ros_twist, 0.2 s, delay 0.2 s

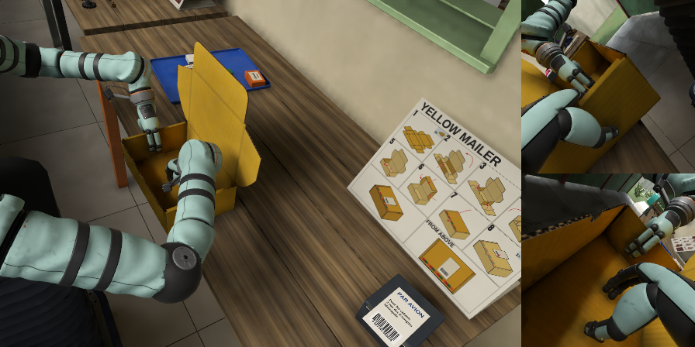R 459 -5 15, 0 0 -100, -5 100 0, 44, tips 13 10 104, 18 68 105, 4 66 105. L 444 153 30, 1 -7 -100, -6 100 -7, 4, tips 13 -41 102, 18 -57 104, 4 -58 104. Base. Camera 226 -663 776, 42 57 -70, 87 -49 12

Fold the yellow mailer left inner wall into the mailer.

right_twist: {linear: {x: 0.000, y: 0.000, z: 0.000}, angular: {x: 0.00, y: 0.00, z: 0.00}}
right_gripper: {position: 0.045}
right_thumb: {thumb_x: 0.000, thumb_y: 0.000, thumb_z: 0.000}
right_index: {index_x: -0.006, index_y: 0.001, index_z: 0.000}
right_middle: {middle_x: 0.004, middle_y: 0.006, middle_z: 0.000}
left_twist: {linear: {x: 0.001, y: 0.004, z: -0.031}, angular: {x: 0.19, y: 0.02, z: 0.00}}
left_gripper: {position: 0.000}
left_thumb: {thumb_x: -0.003, thumb_y: 0.015, thumb_z: 0.010}
left_index: {index_x: 0.002, index_y: -0.008, index_z: 0.006}
left_middle: {middle_x: -0.001, middle_y: -0.011, middle_z: 0.003}
cmd_vel: {linear: {x: 0.000, y: 0.000}, angular: {z: 0.00}}
